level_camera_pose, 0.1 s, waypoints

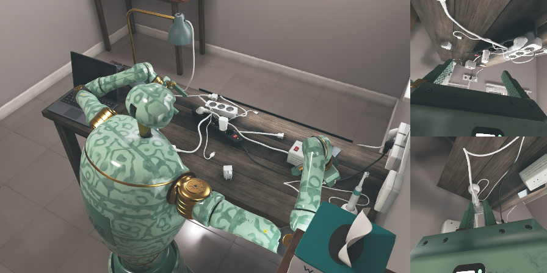R 407 990 800, 40 90 16, -36 0 93, 20. L -127 1023 1273, 73 65 -22, 29 0 96, 110. Base. Camera 2029, -1 70 72, 100 2 0
R602748450540590516464500593020 L468756568573565478529500596110 B500500500

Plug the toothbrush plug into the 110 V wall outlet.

R615743438541590489526500597000 L468756568574564479528500596110
